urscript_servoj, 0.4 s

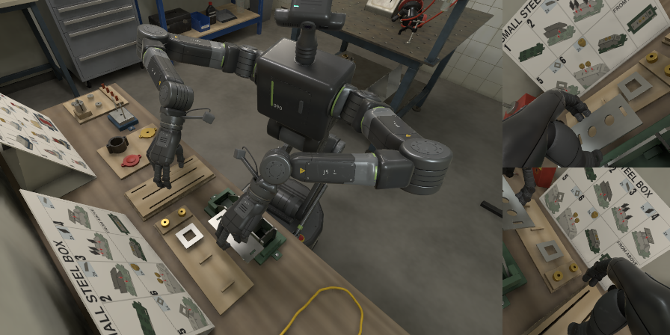R joints 118 42 -101 109 75 -64 56, 533 -115 966, 0 1 -100, 96 29 0, 67, tips 15 6 124, 24 88 125, 7 87 126, -10 40 66, -21 39 60. L joints 119 41 -108 104 73 -61 60, 562 140 945, 1 0 -100, -98 17 -1, 52, tips 15 -13 124, 23 -81 125, 6 -81 126, -9 -41 57, -21 -41 51. Torso joints 208. Base. Camera 837 361 1598, -55 -37 -75, -60 80 4
servoj([2.0576, 0.7298, -1.7710, 1.8940, 1.3167, -1.1126, 0.9797]) # right
rq_move(78) # right
set_thumb([0.015, 0.006, 0.124]) # right
set_index([0.024, 0.088, 0.125]) # right
set_middle([0.007, 0.087, 0.126]) # right
set_ring([-0.010, 0.040, 0.066]) # right
set_little([-0.021, 0.039, 0.060]) # right
servoj([2.0728, 0.7134, -1.8771, 1.8206, 1.2678, -1.0701, 1.0512]) # left
rq_move(116) # left
set_thumb([0.015, -0.013, 0.124]) # left
set_index([0.023, -0.081, 0.125]) # left
set_middle([0.006, -0.081, 0.126]) # left
set_ring([-0.009, -0.041, 0.057]) # left
set_little([-0.021, -0.041, 0.051]) # left
set_torso([0.208])
set_base([0.000, 0.000, 0.0000])

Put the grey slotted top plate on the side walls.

servoj([2.0557, 0.7282, -1.7722, 1.8908, 1.3161, -1.1110, 0.9783]) # right
set_thumb([0.015, 0.005, 0.124]) # right
servoj([2.1294, 0.7762, -1.8882, 2.0862, 1.2147, -1.1654, 1.2650]) # left
rq_move(155) # left
set_thumb([0.017, -0.037, 0.120]) # left
set_index([0.022, -0.068, 0.124]) # left
set_middle([0.006, -0.069, 0.123]) # left
set_ring([-0.010, -0.043, 0.056]) # left
set_base([0.000, 0.000, 0.0002])
